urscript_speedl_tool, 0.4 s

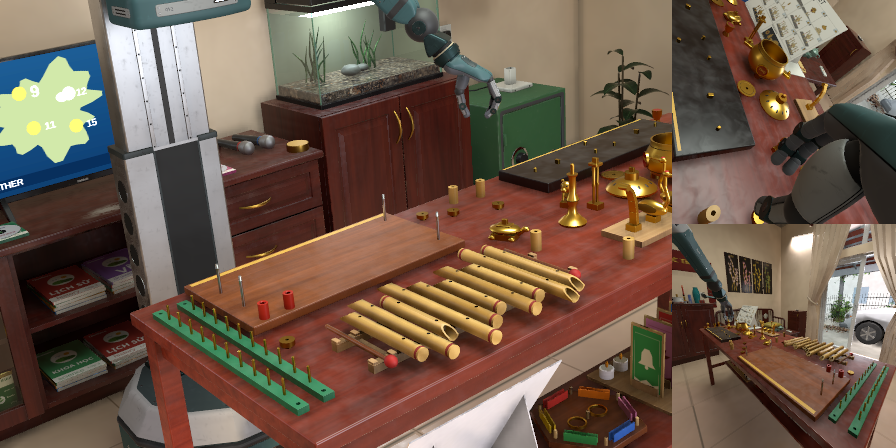R 271 565 2113, 0 100 0, 97 0 -26, 33, tips 15 23 124, 23 71 125, 6 71 125. Base. Camera 1551, -4 36 93, 100 10 0

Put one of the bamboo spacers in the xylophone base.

speedl(in_tool([0.000, -0.001, 0.038, 0.00, 0.00, 0.00]), a=5)
rq_move(165)
set_thumb([0.000, 0.000, 0.000])
set_index([0.000, 0.000, 0.000])
set_middle([0.000, 0.000, 0.000])
set_base([0.000, 0.000, 0.000])
